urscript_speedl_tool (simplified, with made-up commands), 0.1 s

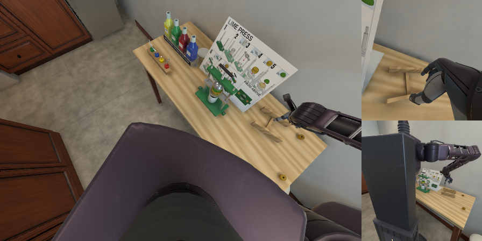R 465 520 183, -7 99 11, 97 5 22, 35, tips 13 7 104, 13 72 105, 5 37 63, -9 34 56, -18 33 50. Base. Camera 682, 0 95 32, 100 0 0

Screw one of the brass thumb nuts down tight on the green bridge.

speedl(in_tool([-0.110, 0.204, 0.073, -0.08, 0.12, 0.32]), a=5)
rq_move(145)
set_thumb([0.000, 0.000, 0.000])
set_index([0.000, 0.000, 0.000])
set_middle([0.000, 0.000, 0.000])
set_ring([0.000, 0.000, 0.000])
set_little([0.000, 0.000, 0.000])
set_base([0.000, 0.000, 0.00])
